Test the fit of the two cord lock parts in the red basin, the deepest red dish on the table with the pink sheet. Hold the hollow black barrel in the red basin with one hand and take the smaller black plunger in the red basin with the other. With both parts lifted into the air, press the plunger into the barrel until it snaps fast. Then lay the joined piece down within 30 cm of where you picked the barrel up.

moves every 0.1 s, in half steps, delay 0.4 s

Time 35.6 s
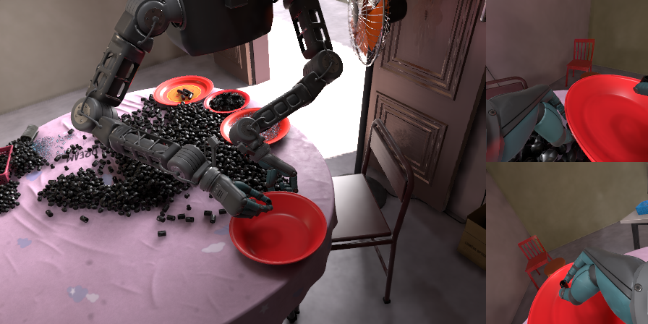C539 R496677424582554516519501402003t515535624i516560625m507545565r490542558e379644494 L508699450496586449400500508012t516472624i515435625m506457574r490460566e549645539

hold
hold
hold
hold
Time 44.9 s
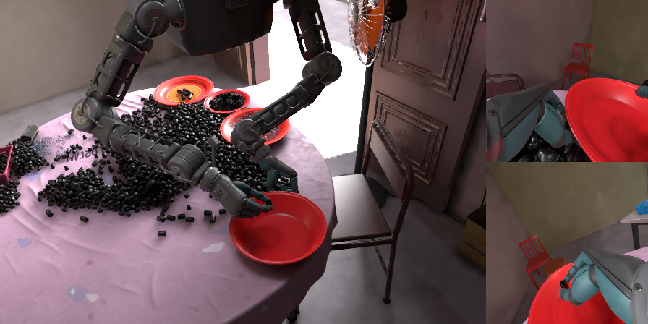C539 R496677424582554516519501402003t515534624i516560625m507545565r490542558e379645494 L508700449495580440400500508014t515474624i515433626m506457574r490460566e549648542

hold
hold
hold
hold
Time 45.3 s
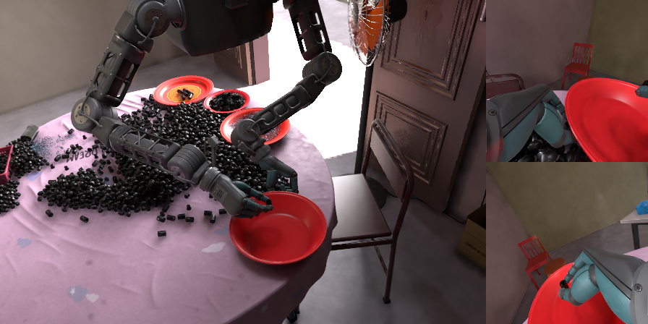C539 R496677424582554516519501402003t515534624i516560625m507545565r490542558e379645494 L508700449495580440400500508014t515474624i515433626m506457574r490460566e549648542

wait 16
Lt500496500i500506500
Rt500505499
Lt500496500i501506500
Lt500496500i501506500
Li501506500
Lt499496500i500506500
Lt500499500i500504499
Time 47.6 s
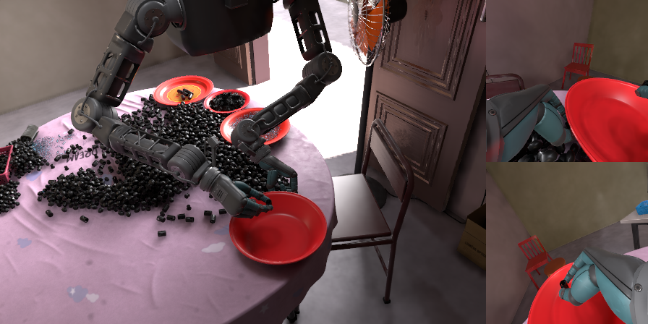C539 R496677424582554516519501402003t515534624i516560625m507545565r490542558e379645494 L508700449495580440400500508008t515470624i515438626m506457574r490460566e549648542

Lt500493498i501509497m500500499r500500499
Lt501488497i502513496m500500497r500500497
Lt501486496i502514495
Lm500500497r500500497
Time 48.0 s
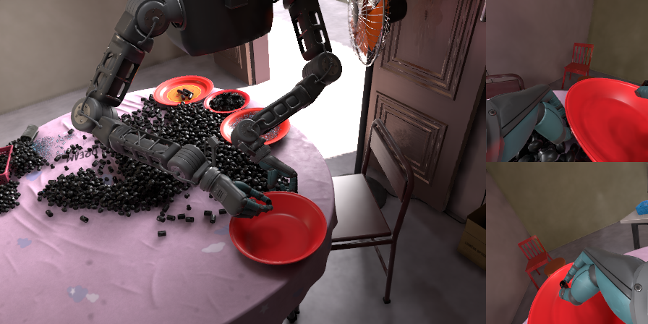C539 R496677424582554516519501402003t515534624i516560625m507545565r490542558e379645494 L508700449495580440400500508004t515468624i516443626m506457574r490460566e549648542

Lm500500497r500500497
Lm500500497r500500497
hold
Lm500500497r500499497
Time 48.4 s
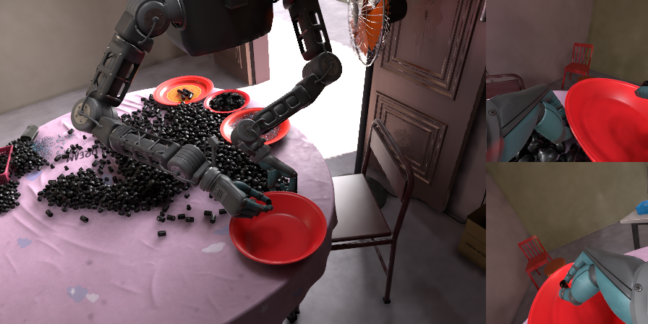C539 R496677424582554516519501402003t515534624i516560625m507545565r490542558e379645494 L508699449495580440400500508002t515468625i516445626m506457571r490460563e549648542

hold
hold
Lm500500497r500499498
L500500500
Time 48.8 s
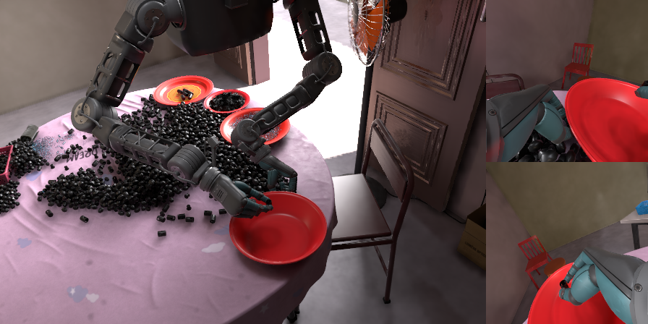C539 R496677424582554516519501402003t515534624i516560625m507545565r490542558e379645494 L508699449495580440400500508002t515468625i516445626m506456568r490460560e549648542

L501496502
L504492503m500499498r500499499
L511486506e518494500
L519484509e529492504
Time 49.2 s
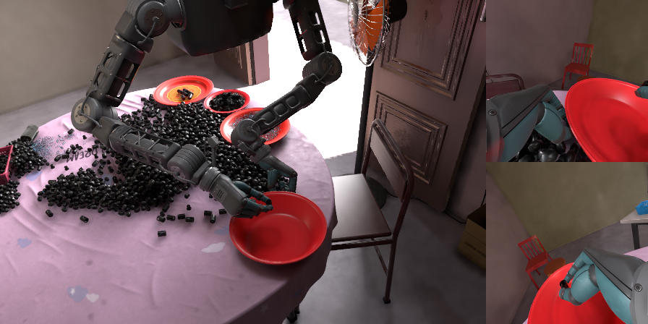C539 R496677424582554516519501402003t515534624i516560625m507545565r490542558e379645494 L508699449495580440400500508002t515468625i516445626m506456565r490458557e549648542

L532486512
L540492514
L543496515
L543500515
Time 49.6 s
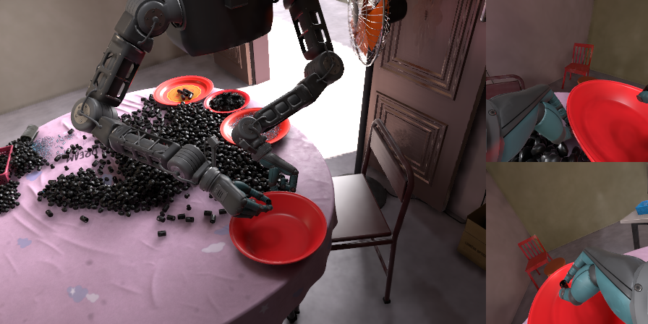C539 R496677424582554516519501402003t515534624i516560625m507545565r490542558e379644494 L510698450495580440400500508003t515468625i516445626m506455563r490457556e551648542

L537504513
L531508510
L519512507e515496508
L508514503
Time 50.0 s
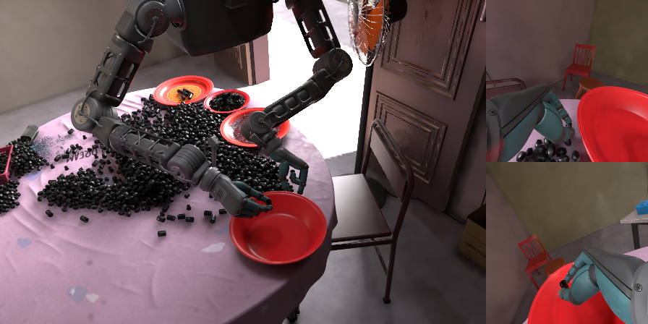C539 R496677424582554516519501402003t515534624i516560625m507545565r490542558e379644494 L517696453495580440400500508003t515468625i516445626m506455562r490457556e558648545

L503512501
L500510500
hold
L500502500
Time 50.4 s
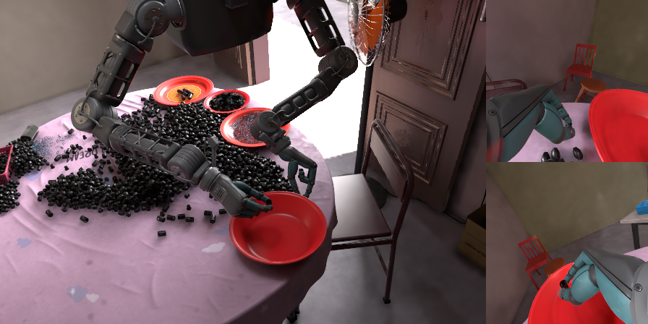C539 R496677424582554516519501402003t515534624i516560625m507545565r490542558e379644494 L523698455495580440400500508003t515468625i516445626m506455562r490457556e563648549

hold
hold
L500502500
Lt501490497i502510496
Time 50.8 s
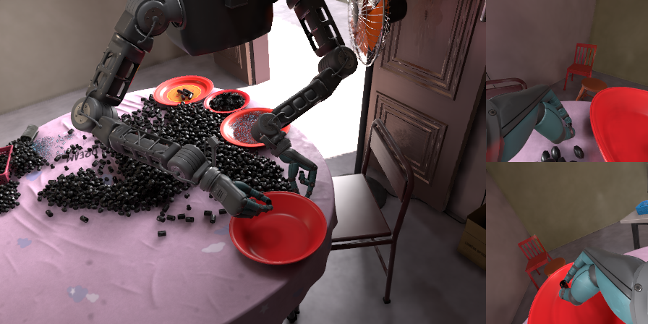C539 R496677424582554516519501402003t515534624i516560625m507545565r490542558e379644494 L523699455495580440400500508003t515468625i516445626m506455562r490457556e563648549

L500502500t500497499i500503499
Lt500501500i500499500
Lt500503500i500497500
Lt500505500i499495500
Lt501512500i499485499m500501505r500502504
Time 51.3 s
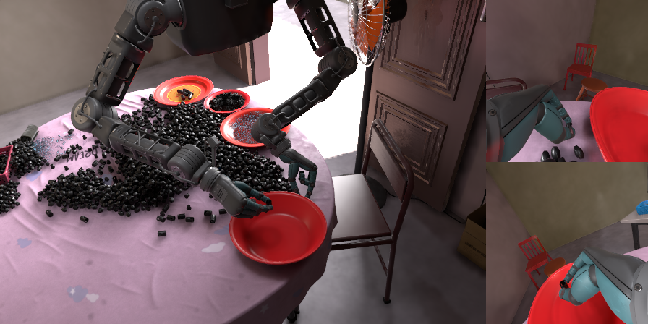C539 R496677424582554516519501402003t515534624i516560625m507545565r490542558e379644494 L523699455495580440400500508003t515468625i516445626m506455562r490457556e563648549

Lt501510500i499487500m500501504r500501505
Lt500506500i499492500m500501508r500501505
Lt500497500i500499500r500501505
Lm500499504r500501505
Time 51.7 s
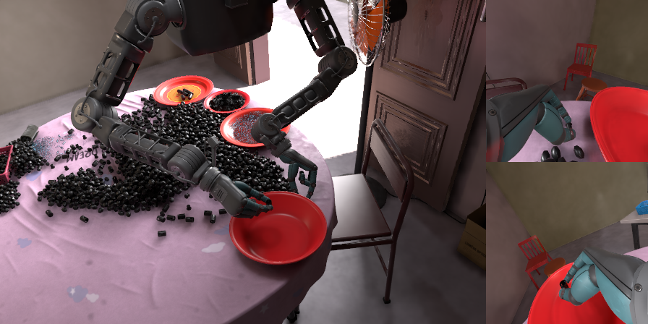C539 R496677424582554516519501402003t515534624i516560625m507545565r490542558e379644494 L523700455495580440400500508008t515471625i516442626m506455562r490457556e563648549

Lm500500502r500501504
Lm500500502
Lm500500502
Lm500500502
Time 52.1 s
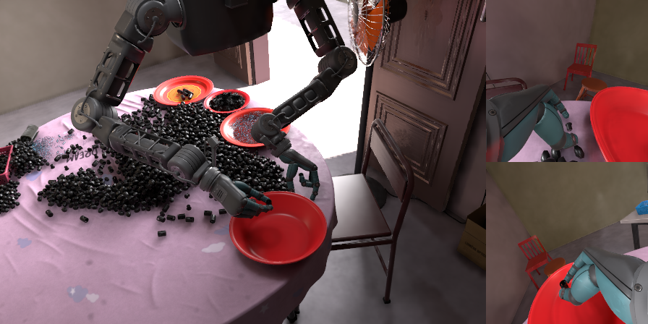C539 R496677424582554516519501402003t515534624i516560625m507545565r490542558e379644494 L523700455495580440400500508021t515480625i515430626m506457570r490459562e563648549

hold
Lt500499500
L500494500
L500488500
L503478501498504501500
L508476503498510501500
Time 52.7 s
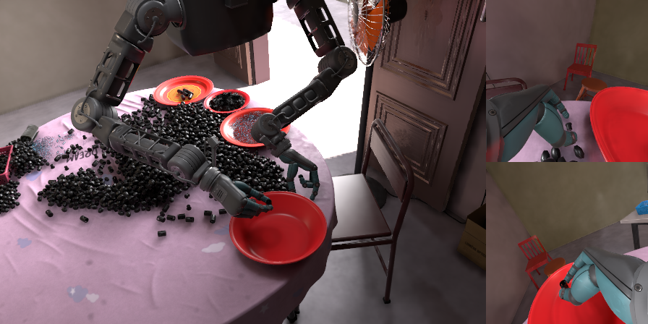C539 R496677424582554516519501402003t515534624i516560625m507545565r490542558e379644494 L523700455495580440400500508018t515476625i515430625m506457574r490460566e563648549

L512480503497522504500
L513488500497532504500e558480524
L513492500495538504500e563476526
L513494500495538504500e560474529
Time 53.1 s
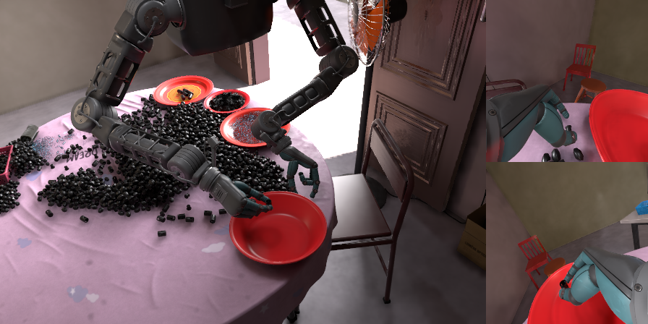C539 R496677424582554516519501402003t515534624i516560625m507545565r490542558e379644494 L523697455494580440401500510017t515475625i515430625m506457574r490460566e564647549

L514494502496538506500e557474533
L514494502496540506500e555470532
L516494501496540506500
L515494499496538506500
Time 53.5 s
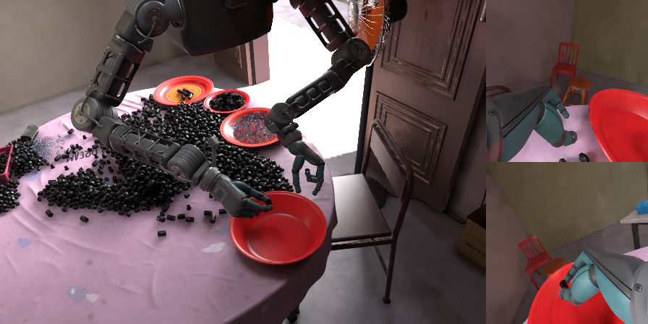C539 R496677424582554516519501402003t515534624i516560625m507545565r490542558e379644494 L525694455479578441405498532017t515475625i515430625m506457574r490460566e574644553

L513494499495538504500
L513496499495538504500
L513498499496538506500e534462511
L512500497496538506500e530458503
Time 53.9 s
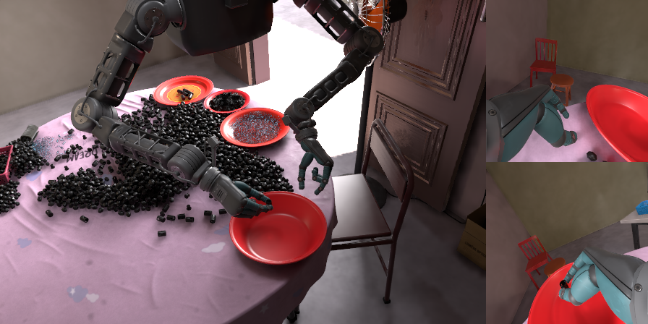C539 R496677424582554516519501402003t515534624i516560625m507545565r490542558e379644494 L528693456460576448418496556017t515475625i515430625m506457574r490460566e585638560

L511498495496538506500
L510500493495538504500
L508500494495540504500
L508500494496540506500
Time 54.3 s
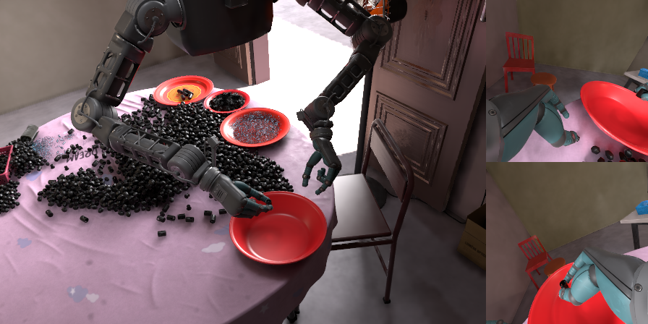C539 R496677424582554516519501402003t515534624i516560625m507545565r490542558e379644494 L529693456447573457433495574017t515475625i515430625m506457574r490460566e593632564

L507498492496538506500
L507498492496538506500
L507500492495538504500
L507500492495538504500
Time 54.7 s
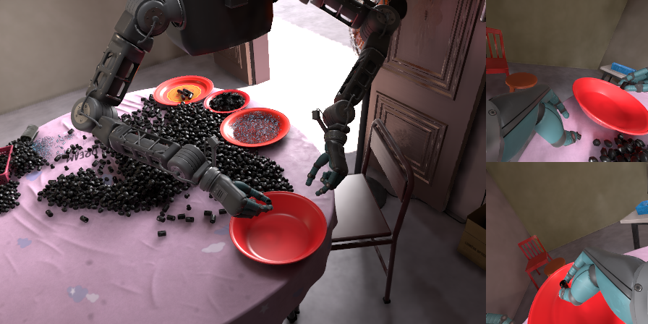C539 R496677424582554516519501402003t515534624i516560625m507545565r490542558e379644494 L530693456435570471456495590017t515475625i515430625m506457574r490460566e597623561

L506502493495538504500
L506500493495538504500
L505500496498534505500
Rt502506499 L503500496499530503500
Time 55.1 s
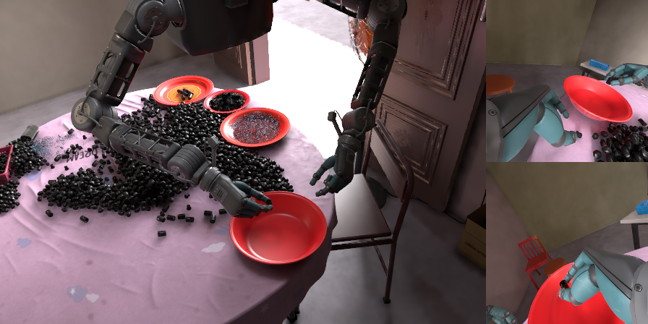C539 R496677424582554516519501402003t515534624i516560625m507545565r490542558e379644494 L532693455426566490485497599017t515475625i515430625m506457574r490460566e597610551

L501500497499522503500
L499502498499514503500e488514493
hold
hold
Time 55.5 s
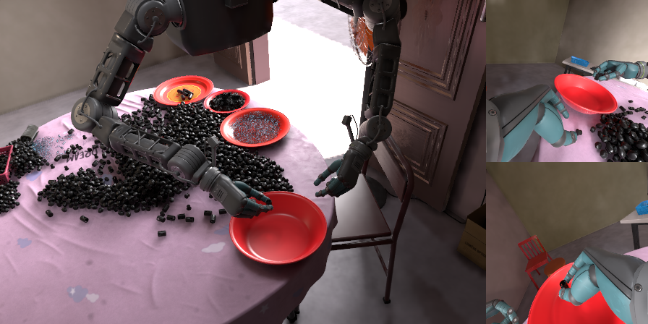C539 R496677424582554516519501402003t515534624i516560625m507545565r490542558e379644494 L533693454423564506507499600017t515475625i515430625m506457574r490460566e591604540

L502498499
Rt500505498
Lt500498500i500501500
L496502500t500494499i500505499m500500499r500500499
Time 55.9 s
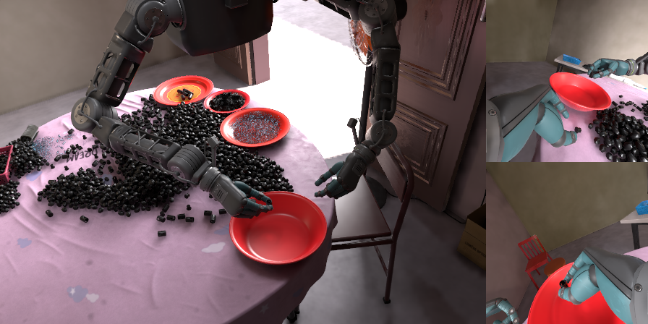C539 R496677424582554516519501402003t516534624i516560625m507545565r490542558e379644494 L533693454423563514518500598017t515475625i515430625m506457574r490460566e587606537

L491506500t500499500i500501500m500500501r499500500
L484510499500498500500i500501500r500500501
L479516497499496498500r500500501
L472522498499496498500
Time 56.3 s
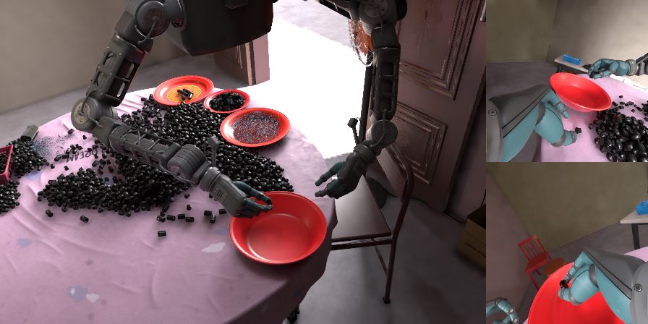C539 R496677424582554516519501402003t516534624i516560625m507545565r490542558e379644494 L534693454423563514518500598016t516474625i515431625m506457574r490460566e587606537

L471524498500496500500
L476520500
L482516500
L491512500
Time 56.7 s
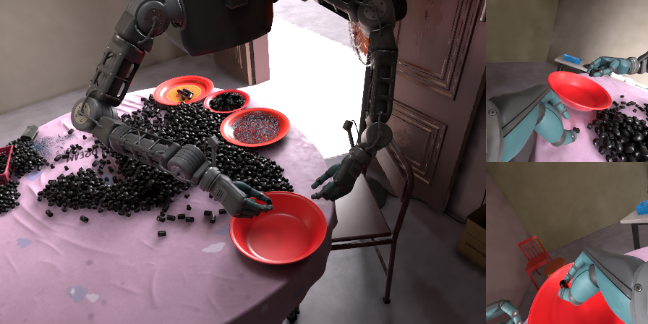C539 R496677424582554516519501402003t516534624i516560625m507545565r490542558e379644494 L530696454424563513517500599014t515474625i515432625m506457575r490460566e587607537

L494510501
Rt499505499i501495499 L496508502
L496506502
L498504501
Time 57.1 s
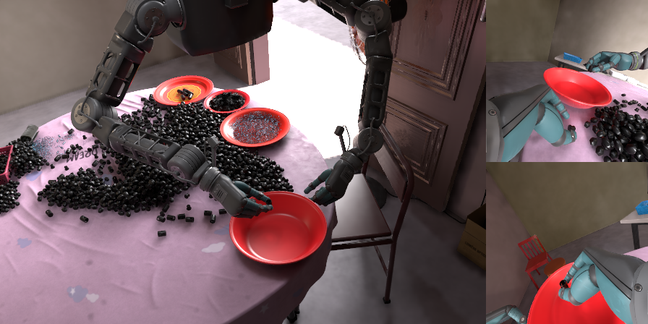C539 R496677424582554516519501402003t516534624i516560625m507545565r490542558e379644494 L526699454423563512515500599014t515474625i515433625m506457575r490460566e585611536

hold
hold
L498500501
L496502502
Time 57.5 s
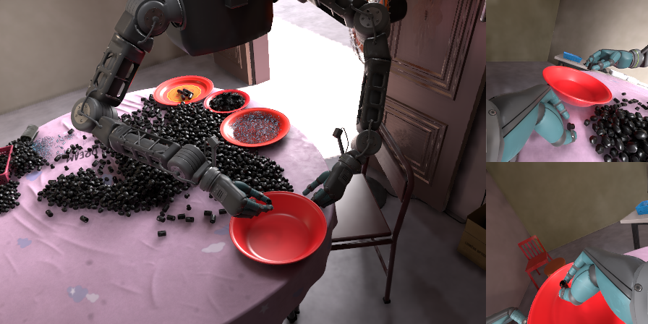C539 R496677424582554516519501402003t515534624i516560625m507545565r490542558e379644494 L525701454423563512515500599014t515474625i515433625m506457575r490460566e584612536

hold
Lt499500500
hold
Rt501506498i501494498
Lt499494500i500504500
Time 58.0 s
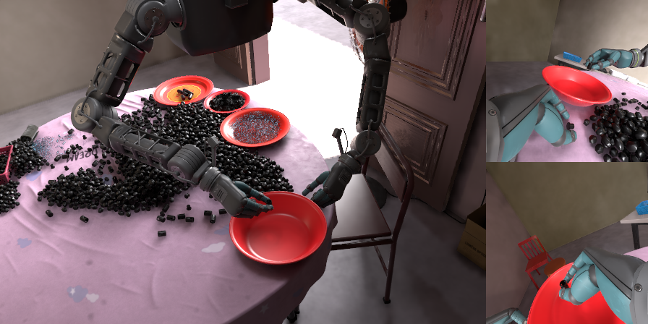C539 R496677424582554516519501402003t515534624i516560625m507545565r490542558e379644494 L524701454423563512515500599014t516474625i515433625m506457575r490460566e584613536

hold
Lt499494500i500505500
L500500500t499494499i500505500
Lt499494499i500505500
Lt499495500i501505500
Lt499500500i500501500
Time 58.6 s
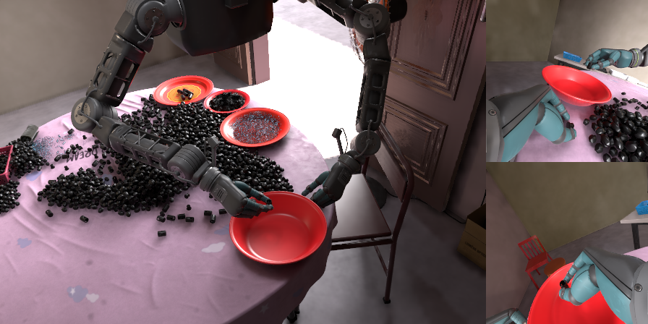C539 R496677424582554516519501402003t515534624i516560625m507545565r490542558e379644494 L524701454423563512515500599008t516470625i515436625m506457575r490460566e584613536

Lt500496498i501505498m500500499r500500499
Lt500492497i501509497m500500497r500500497
Lt501489496i502511496
Li501509497m500500497r500500497
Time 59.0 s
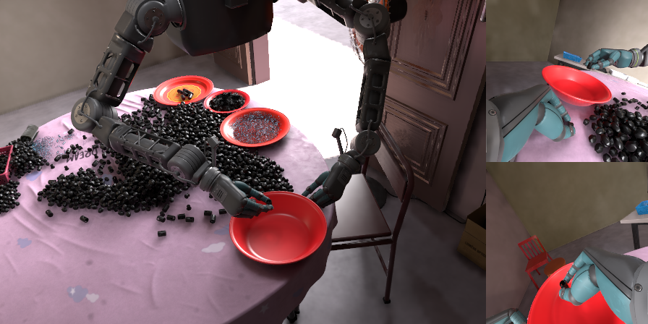C539 R496677424582554516519501402003t515535624i516560625m507545565r490542558e379644494 L524701454423563512515500599002t516465625i516440626m506457575r490460566e584613536

Lt500491497m500500497r500500497
Lm500500497r500500497
Lm500500497r500500497
Lm500500497r500499497
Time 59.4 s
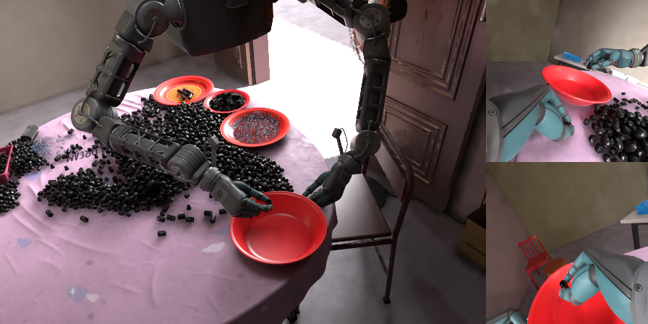C539 R496677424582554516519501402003t515535624i516560625m507545565r490542558e379644494 L524701454423563512515500599000t516463623i516444625m507457572r490460564e584613536

Lt500494498i501506498r500500498
Lt500498499i500502499m500500501r500500501
Lt500501500i500499500
Lt500503500i500497500
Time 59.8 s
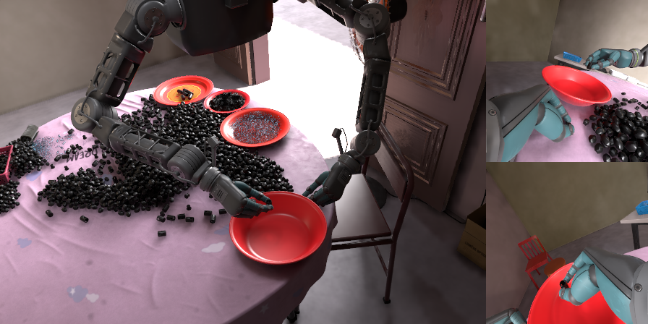C539 R496677424582554516519501402003t515535624i516560625m507545565r490542558e379644494 L524701454423563512515500599000t516463623i516444624m507456568r490459559e584613536

Lt500505500i499495500
Lt500509500i499491500m500500502r500500503
Lt499507501m500501503r500500504
L500498500m500501503r500500504
Rt502506499 Li500498501m500500502r500500503
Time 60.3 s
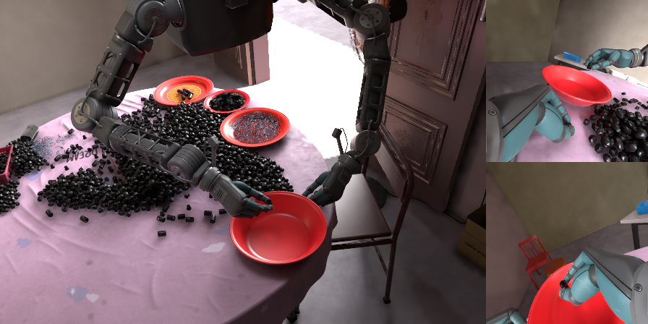C539 R496677424582554516519501402003t515535624i516560625m507545565r490542558e379644494 L524701454423563512515500599000t516464624i516442625m507456569r490459560e584613536

Lt500501500m499500502
Lm499499502
hold
hold
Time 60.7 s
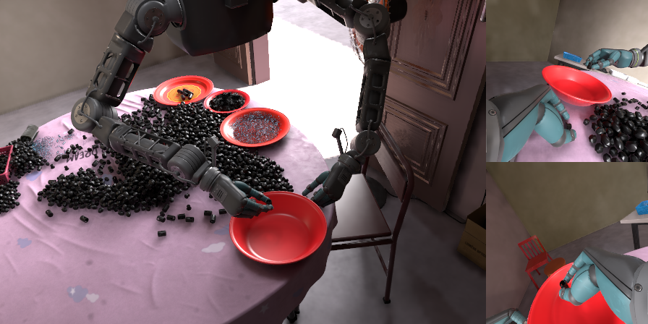C539 R496677424582554516519501402003t515535624i516560625m507545565r490542558e379644494 L524701454423563512515500599012t516472624i515434625m507457571r490459563e584613536

L504500500500502500500
L506500499500506500500
L508498498
L508498498
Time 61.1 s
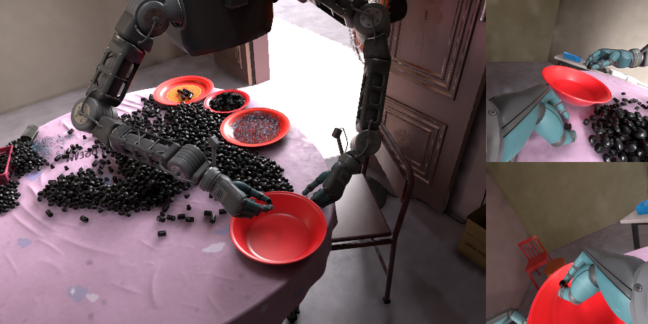C539 R496677424582554516519501402003t516534624i516560625m507545565r490542558e379644494 L524701454423563512515500599014t515473624i515432626m506457574r490460566e584612536

hold
hold
L500500500
hold
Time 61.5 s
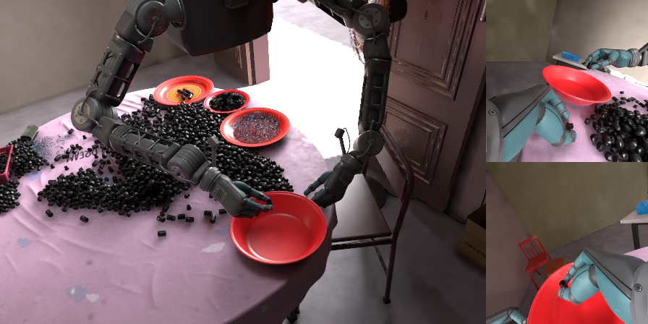C539 R496677424582554516519501402003t516534624i516560625m507545565r490542558e379644494 L526701454424563514518500598014t515474624i515432626m506457574r490459566e583612536

Lt500495500i500505500
hold
Li500506500
Lt500496500i500506500
Lt500496500i501506500
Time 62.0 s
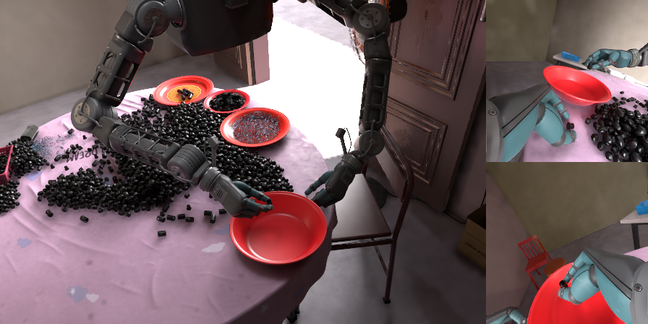C539 R496677424582554516519501402003t516534624i516560625m507545565r490542558e379644494 L526701454424563514518500598014t515473624i515432626m506457574r490459566e583612536

Li501506500
Lt499500500i500503499
Lt500496499i500506498m500500499r500500499
Lt501492497i501507497m500500497r500500497
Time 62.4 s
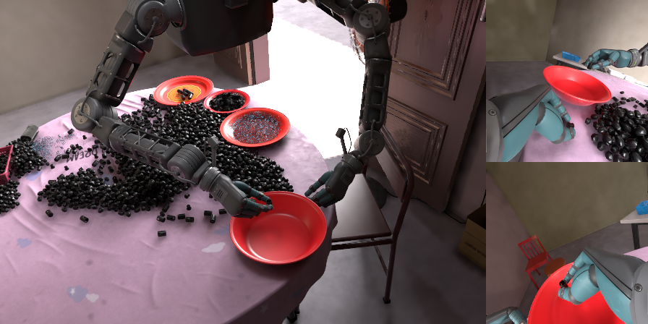C539 R496677424582554516519501402003t516534624i516560625m507545565r490542558e379644494 L526701454424563514518500598005t515468624i516440626m506456574r490460566e583612536

hold
Lt501492498i501507498m500500497r500500497
Lm500500497r500500497
Lm500500497
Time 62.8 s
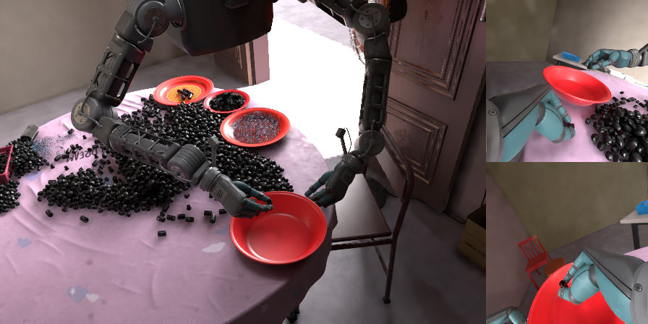C539 R496677424582554516519501402003t516534624i516560625m507545565r490542558e379644494 L526701454424563514518500598003t515467625i516443626m506456574r490459565e583612536

Rt499506498i500495499 Lm500500497r500500497
Le504512509
Lm500500497r500499498e508524518
L501502502t501493498i501505498e509530524
